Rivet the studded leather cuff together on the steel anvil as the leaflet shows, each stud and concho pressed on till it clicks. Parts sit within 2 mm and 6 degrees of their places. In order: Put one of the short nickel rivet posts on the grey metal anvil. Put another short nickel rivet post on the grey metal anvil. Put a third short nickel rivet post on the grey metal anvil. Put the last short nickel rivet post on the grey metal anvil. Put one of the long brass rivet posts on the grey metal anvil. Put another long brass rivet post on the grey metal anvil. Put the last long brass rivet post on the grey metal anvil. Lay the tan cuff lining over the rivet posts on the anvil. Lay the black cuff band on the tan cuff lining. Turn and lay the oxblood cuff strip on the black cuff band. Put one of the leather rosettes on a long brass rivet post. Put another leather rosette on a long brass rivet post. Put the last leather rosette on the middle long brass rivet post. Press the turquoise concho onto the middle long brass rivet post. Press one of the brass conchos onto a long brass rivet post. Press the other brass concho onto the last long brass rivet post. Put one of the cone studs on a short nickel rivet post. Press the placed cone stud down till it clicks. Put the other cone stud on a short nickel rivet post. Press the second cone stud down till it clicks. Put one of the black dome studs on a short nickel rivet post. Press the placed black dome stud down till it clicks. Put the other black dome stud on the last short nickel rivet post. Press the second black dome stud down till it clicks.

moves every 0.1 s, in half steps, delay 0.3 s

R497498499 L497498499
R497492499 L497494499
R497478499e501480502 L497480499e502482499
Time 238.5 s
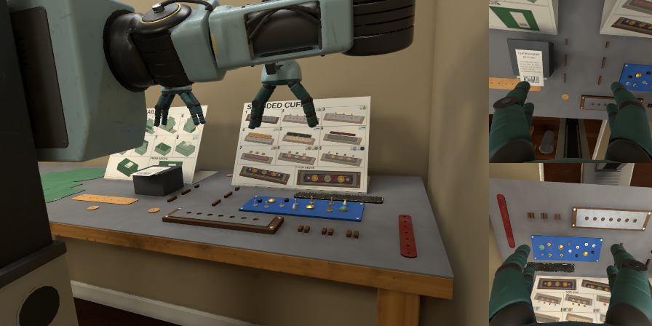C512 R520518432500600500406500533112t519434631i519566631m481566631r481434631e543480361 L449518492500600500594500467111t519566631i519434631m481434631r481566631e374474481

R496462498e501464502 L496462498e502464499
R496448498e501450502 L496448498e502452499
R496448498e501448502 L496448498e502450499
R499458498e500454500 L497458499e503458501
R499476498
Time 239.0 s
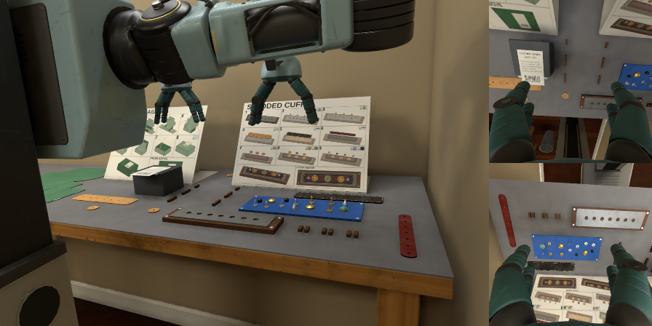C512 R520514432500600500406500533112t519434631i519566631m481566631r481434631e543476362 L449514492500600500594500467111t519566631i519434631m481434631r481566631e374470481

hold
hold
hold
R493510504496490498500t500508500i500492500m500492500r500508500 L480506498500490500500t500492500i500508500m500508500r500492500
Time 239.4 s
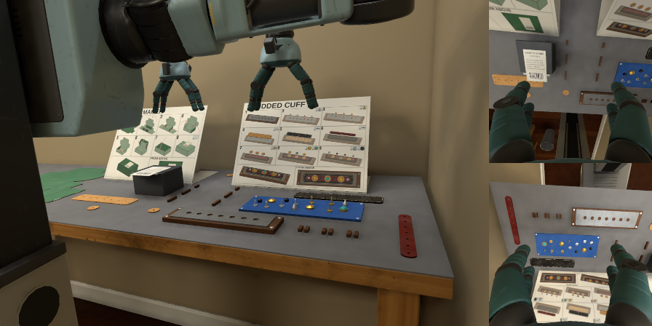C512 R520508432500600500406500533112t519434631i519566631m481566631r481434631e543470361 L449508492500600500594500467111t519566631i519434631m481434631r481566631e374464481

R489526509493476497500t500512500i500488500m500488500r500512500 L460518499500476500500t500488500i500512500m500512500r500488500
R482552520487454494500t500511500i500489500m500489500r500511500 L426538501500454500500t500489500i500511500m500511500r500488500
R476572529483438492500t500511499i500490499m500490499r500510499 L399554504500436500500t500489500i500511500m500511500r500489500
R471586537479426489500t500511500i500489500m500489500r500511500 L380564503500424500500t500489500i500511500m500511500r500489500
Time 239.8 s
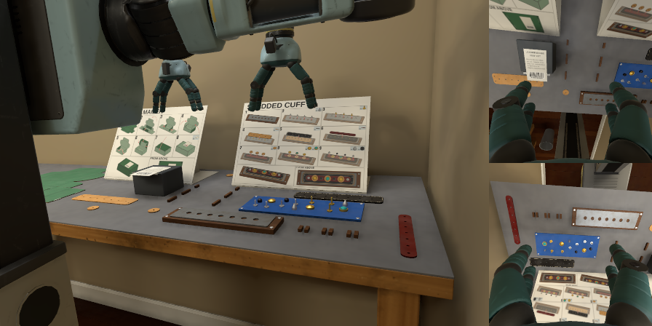C512 R520510433500600498404501528101t519442632i519559632m481559632r481441632e543469363 L447509492500600500596500472101t519559631i519441632m481440632r481560631e372465482

R469590538477420489500t500511500i500489500m500489500r500511500 L373568503499418498500t500489500i500511500m500511500r500489500
R470592539477418489500t500512500i500488500m500488500r500512500 L372568501500418500500t500489500i500511500m500511500r500489500
R470592539478418490500t500512500i500489500m500489500r500511500 L371568500498418501500t500489500i500511500m500511500r500489500
R470594542479418489500t500512500i500489500m500489500r500511500 L372568501498418501500t500489500i500511500m500511500r500489500
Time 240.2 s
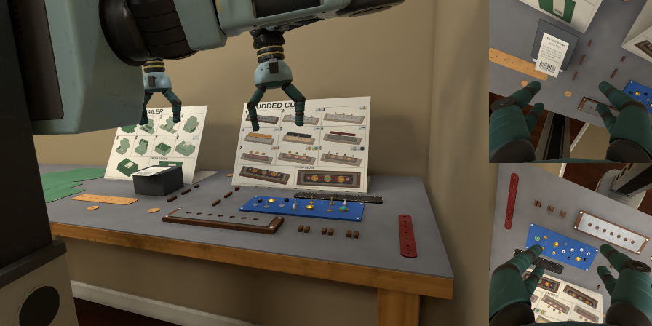C512 R516523438508599488401507490075t519456631i519546631m481546631r481454631e544465376 L430519493500600501599500511075t519545631i519454631m481454631r481546631e354470482

R468594543479418489500t500512500i500488500m500488500r500512500 L372568501498416501500t500495500i500511500m500511500r500490500
R466594544479418489500t500512500i500488500m500488500r500512500 L372568501498416501500t500495500i500505500m500505500r500495500
R466592544479420489500t500512500i500488500m500488500r500512500 L374568502498418501500t500498499i500501499m500501499r500499499
R467584542480426491500i500487500m500487500r500513500 L383562501498426501500t500488497i500516496m500516496r500484496
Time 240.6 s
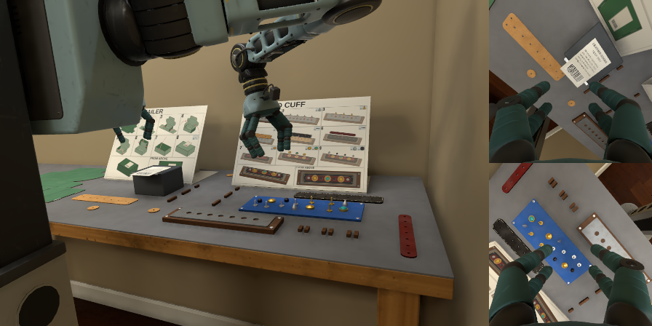C512 R511541446523595481420508440043t519473631i519531632m481531632r481469632e541464394 L406532494501600500580499560048t519532631i519467632m481467632r481533632e334475476

R471574537483436492500t500506500i500492500m500492500r500508500 L400554501500436500500t500499500i500502500m500502500r500498500
R477556528487452494500t500504500i500494500m500494500r500506500 L425538499501452502500
R485540518492466495500t500505498i500492497m500492497r500508497 L448526499501466502500i500495501m500495501r500505501
R494526509496480498500t500515494i500477490m500477490r500523490 L473514498
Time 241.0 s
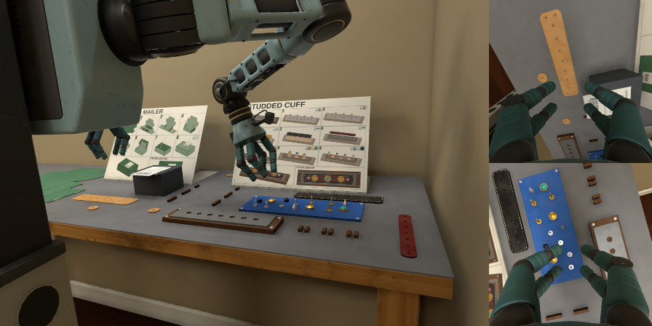C512 R507553452535592481448503415021t519483631i519519632m481519632r481481632e534468412 L389541494501600500552500586033t519525630i519476630m481476630r481525630e318478465

R499520503t500499500i500499500m500499500r500501500e491504512
R500514500t500495502e494500509
hold
hold
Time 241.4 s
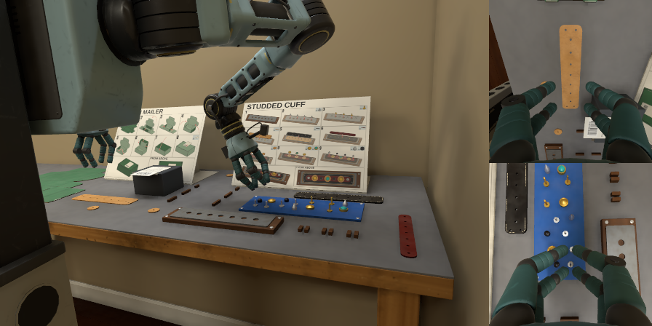C512 R505559455540590483462500408000t519492628i519506627m481507628r481493628e530471417 L382545495501600500538500592042t519529631i519471631m481471631r481529631e314478461

hold
R501500497
hold
hold
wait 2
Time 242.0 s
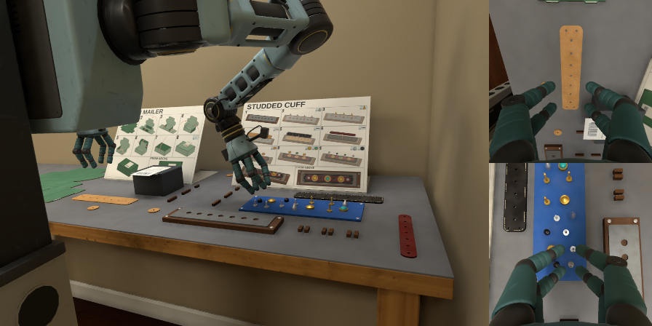C512 R505560455539590484462500408014t519485631i519515631m481515631r481485631e530471418 L382545495500600500538500592042t519529631i519471631m481471631r481530631e314478461

R501498497 L501498497
hold
hold
L501498497
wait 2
R500510496
R501520494
R501530494
R501532497
R501530497
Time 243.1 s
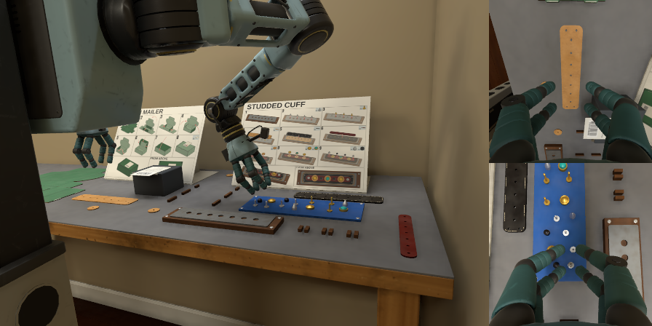C512 R505561455540590484462500408014t519485631i519515631m481515631r481485631e530471418 L382545494500600500538500592042t519529631i519471631m481471631r481530631e314478461

R500524500
R499516498
R499512498
hold
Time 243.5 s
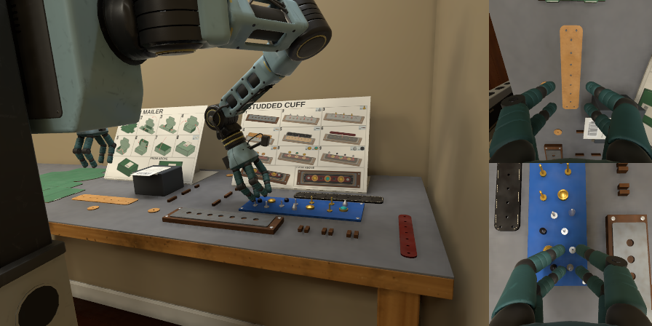C512 R505566455540590484462500408014t519485631i519515631m481515631r481485631e529474419 L382545494500600500538500592042t519529631i519471631m481471631r481530631e314478461

hold
hold
hold
hold
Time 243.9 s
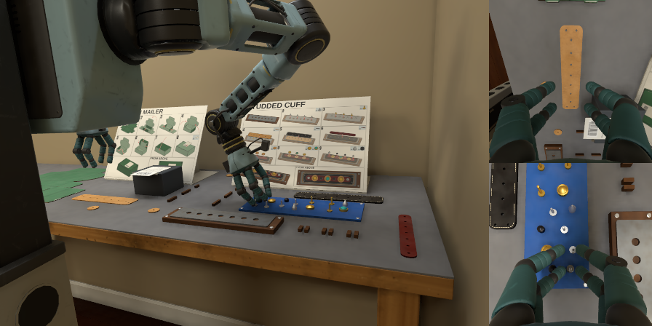C512 R505568455539590484462500408014t519485631i519515631m481515631r481485631e528475419 L382545494500600500538500592042t519529631i519471631m481471631r481530631e314478461

Rt500505500i500495500m500495500r500505500
hold
Rt500505500i500495500m500495500r500505500
Rt500505500i500495500m500495500r500505500
Rt500505500i500495500m500495500r500505500
Rt500505500i500495500m500495500r500505500
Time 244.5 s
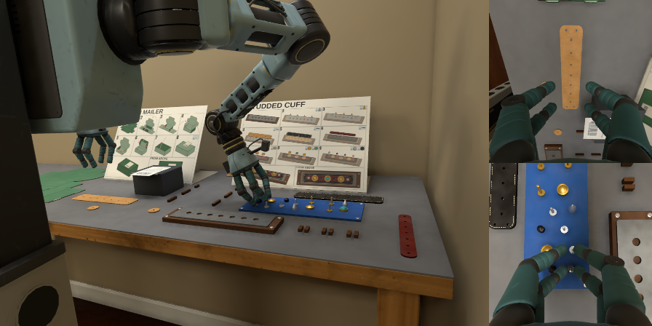C512 R505568455539590484462500408004t519490631i519510631m481510631r481490631e528475419 L382545494500600500538500592042t519529631i519471631m481471631r481530631e314478461

R501490497t500501499i500498499m500497499r500503499
R501474497t500503498i500495497m500493497r500507497
R495460496t500502498i500496497m500495497r500505497
R484456493i500497498
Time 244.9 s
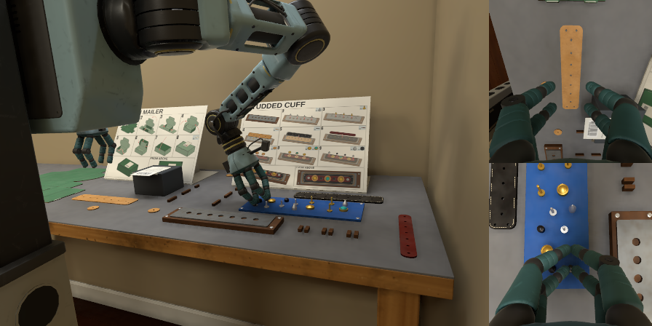C512 R505567455539590484462500408000t519493631i519507631m481509632r481491632e529475419 L382545494500600500538500592042t519529631i519471631m481471631r481530631e314478461

R461458486
R429464476
R400472468
R384482464
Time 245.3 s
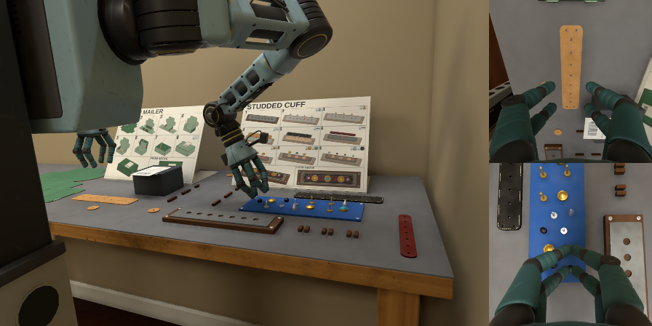C512 R503561454539591484462500408000t519494630i519507630m481508631r481492631e529472418 L382545494500600500538500592042t519529631i519471631m481471631r481530631e314478461

R377492461e441512557
R376502459e433516560
R383510462 L501498497
R396518465
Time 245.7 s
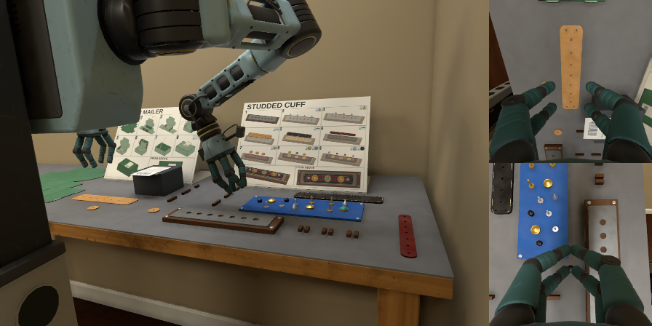C512 R483558448540590484462501407000t519494630i519507630m481508631r481492631e523472425 L382545494500600500538500592042t519529631i519471631m481471631r481530631e314478461

R419522472
R446524481
R472524489
R489522493
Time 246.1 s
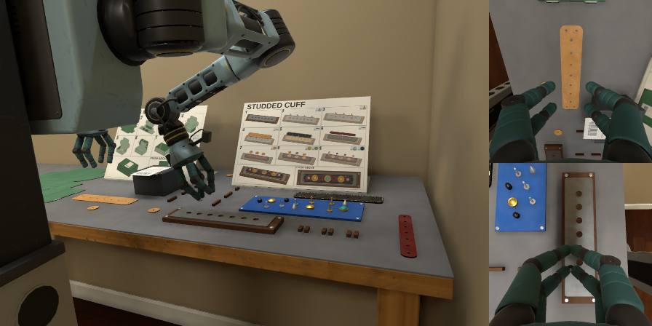C512 R467560443540590484462500408000t519494630i519507630m481508631r481492631e511476434 L382545494500600500538500592042t519529631i519471631m481471631r481530631e314478461

R498518497
hold
R501506497501500502500
hold
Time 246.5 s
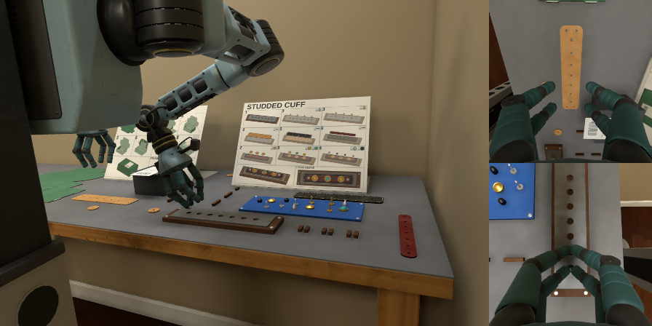C512 R463564442540590484462500408000t519494630i519507630m481508631r481492631e508479436 L382545494500600500538500592042t519529631i519471631m481471631r481530631e314478461

hold
hold
hold
hold
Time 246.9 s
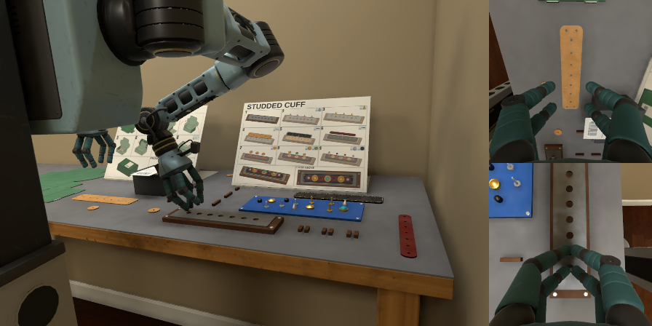C512 R463564442539591484462500408000t519494630i519507630m481508631r481492631e508480436 L382545494501600500538500592042t519529631i519471631m481471631r481530631e314478461

R500500500
R500502500
R500504500
R502508499
R502508499
R503508498
hold
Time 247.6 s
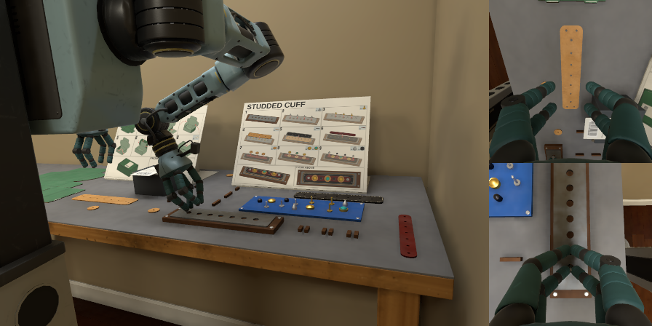C512 R463565442539591484462500408000t519494630i519507630m481508631r481492631e508480436 L382545494501600500538500592042t519529631i519471631m481471631r481530631e314478461

hold
R501500497
hold
hold
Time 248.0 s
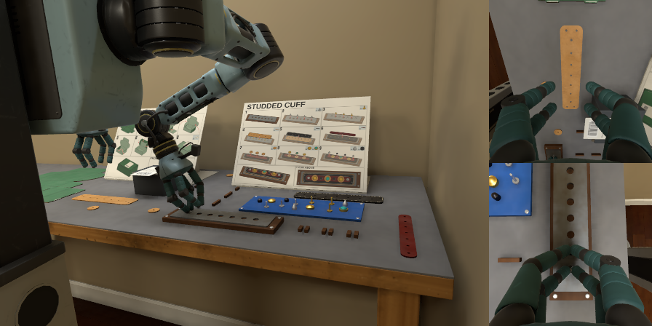C512 R463566442539591484462500408000t519494630i519507630m481509631r481492631e508480436 L382545494501600500538500592042t519529631i519471631m481471631r481530631e314478461

hold
Rt500501499m500496498r500504498
Rt500498500i500501500m500499499r500500499
Rt500493501i500506501m500504500r500496500
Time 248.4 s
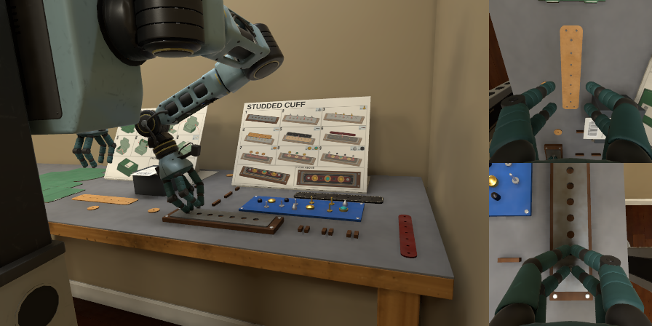C512 R463566442539591484462500408000t519494630i519507630m481509631r481492631e508481436 L382545494501600500538500592042t519529631i519471631m481471631r481530631e314478461

Rt500492501i500508501m500506500r500494500
Rm500506501r500494501
Rm500504500r500496500
hold
hold
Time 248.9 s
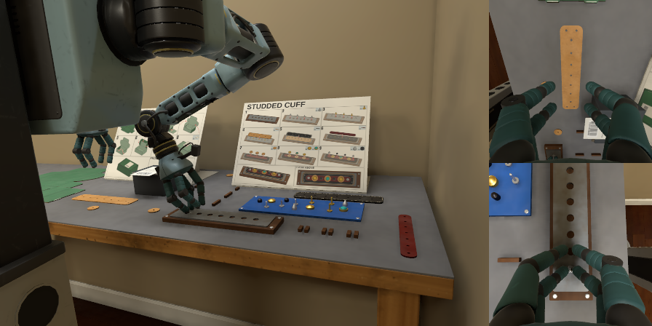C512 R463566442539591484462500408011t519486631i519513631m481514631r481486631e508481436 L382545494501600500538500592042t519529631i519471631m481471631r481530631e314478461

R501494497
R501480497
R506466499
R520462502
R545466505
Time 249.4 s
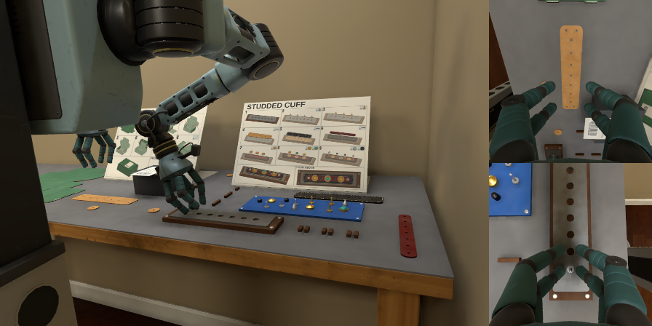C512 R463566442539591484462500408014t519485631i519515631m481515631r481485631e508480436 L382545494501600500538500592042t519529631i519471631m481471631r481530631e314478461

R582474511
R613480515
R632488520
R639494520
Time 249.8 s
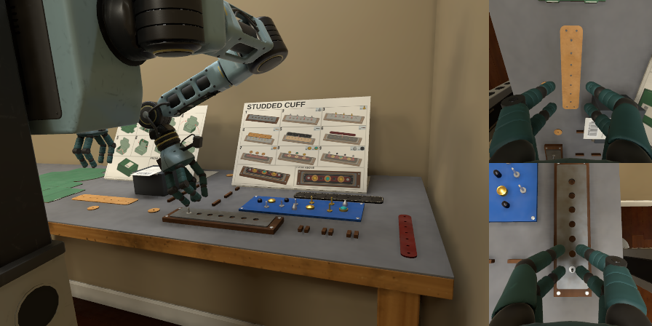C512 R467560443539591484462500408014t519485631i519515631m481515631r481485631e514476432 L382545494501600500538500592042t519529631i519471631m481471631r481530631e314478461

R639498520e566476429
R635502520e555480433
R621506517
R603510514
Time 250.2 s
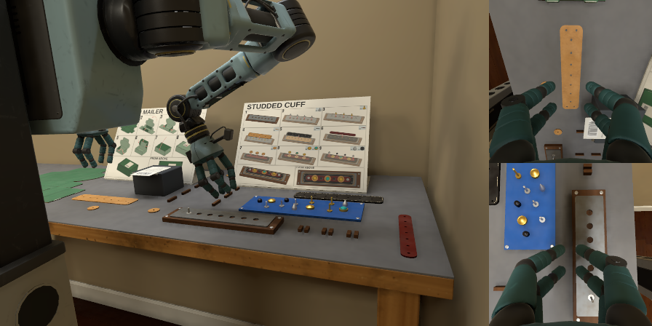C512 R489558447538591484462500408014t519485631i519515631m481515631r481485631e527471421 L382545494501600500538500592042t519529631i519471631m481471631r481530631e314478461

R575514510
R546516507e511516484
R523516502e506522491
R509514499e504522495
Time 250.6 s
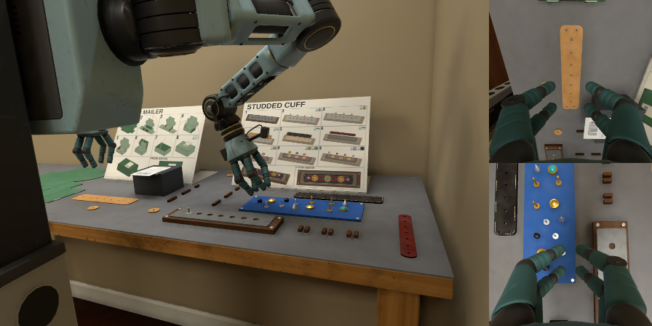C512 R508559450538591484462500408014t519485631i519515631m481515631r481485631e534470412 L382545494501600500538500592042t519529631i519471631m481471631r481530631e314478461

R502512499
R499508498
hold
hold
